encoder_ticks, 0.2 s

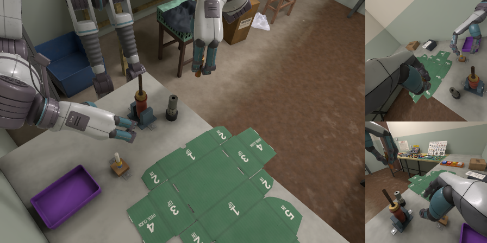R joints 37 23 0 104 71 -88 -2, 646 -173 955, -26 54 -80, 84 53 8, 40, tips 22 27 153, 30 88 155, 5 88 154. L joints 57 28 -33 126 35 -98 29, 628 63 1060, 4 -2 -100, -92 39 -5, 3, tips 21 -45 153, 30 -66 154, 5 -70 154. Torso joints 510. Base. Camera 999 -250 1491, -44 35 -83, 49 86 11
2471,2309,2043,3227,2855,1044,2026,40,22,27,153,30,88,155,5,88,154,2691,2371,1673,3483,2449,933,2377,3,21,-45,153,30,-66,154,5,-70,154,510,0,0,2048

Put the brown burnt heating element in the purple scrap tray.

2446,2277,2079,3224,2902,1034,2076,41,22,27,153,30,88,155,5,88,154,2690,2371,1673,3483,2449,934,2377,0,20,-54,150,29,-64,153,6,-63,151,510,0,0,2048
